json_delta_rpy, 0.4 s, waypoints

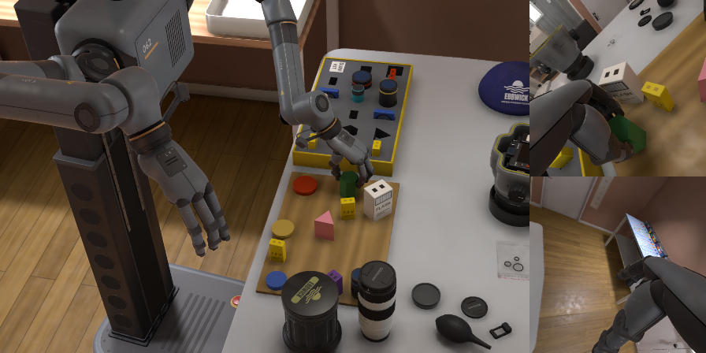R 421 -477 600, -1 0 -100, 87 -50 -1, 96, tips 17 -13 122, 29 106 123, 6 107 125, -18 107 121. L 473 205 68, -1 0 -100, -100 5 1, 40, tips 17 -16 124, 26 -72 125, 6 -73 125, -13 -40 67. Base. Camera 895 -1243 1517, -30 66 -69, 93 35 -7

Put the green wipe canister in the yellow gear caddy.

{"right": {"position": {"x": 0.2, "y": -0.1, "z": -0.1}, "rotation": {"roll": 0.0, "pitch": -0.2, "yaw": 0.0}}, "left": {"position": {"x": -0.1, "y": 1.1, "z": 12.6}, "rotation": {"roll": -0.2, "pitch": 0.0, "yaw": -0.6}, "grip": 0.24, "thumb": {"thumb_x": 1.0, "thumb_y": -18.0, "thumb_z": -3.0}, "index": {"index_x": -0.9, "index_y": 8.1, "index_z": -1.3}, "middle": {"middle_x": 0.0, "middle_y": 7.3, "middle_z": -2.2}, "ring": {"ring_x": 0.0, "ring_y": 0.0, "ring_z": -5.2}}, "base": {"forward": 0.3, "left": 0.0, "turn_left": 0.0}}
